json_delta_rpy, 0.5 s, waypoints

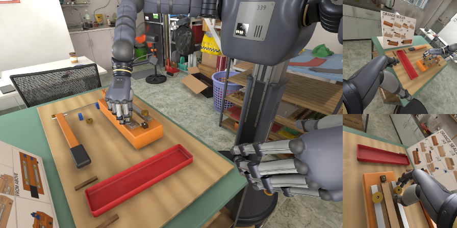R 563 -133 99, 0 -1 -100, 69 72 -1, 28, tips 15 25 125, 24 68 126, 7 68 125, -10 40 65, -22 39 58. L 517 297 255, -36 -74 -57, -93 31 18, 96, tips 15 12 123, 21 -106 124, 4 -106 125, -13 -107 122, -28 -104 102. Base. Camera 766 371 441, -51 -67 -54, -78 63 -3

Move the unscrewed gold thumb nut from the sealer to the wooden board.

{"right": {"position": {"x": 0.4, "y": 0.7, "z": 1.0}, "rotation": {"roll": 0.3, "pitch": -0.2, "yaw": -38.3}, "grip": 0.30, "thumb": {"thumb_x": -0.1, "thumb_y": 0.2, "thumb_z": 0.0}, "index": {"index_x": 0.0, "index_y": -0.1, "index_z": 0.0}, "middle": {"middle_x": 0.0, "middle_y": -0.2, "middle_z": 0.7}, "ring": {"ring_x": -0.1, "ring_y": -0.2, "ring_z": 0.4}, "little": {"little_x": 0.2, "little_y": 0.3, "little_z": 0.9}}, "left": {"position": {"x": -0.1, "y": 0.0, "z": 0.5}, "rotation": {"roll": 0.0, "pitch": -0.1, "yaw": 0.0}}}
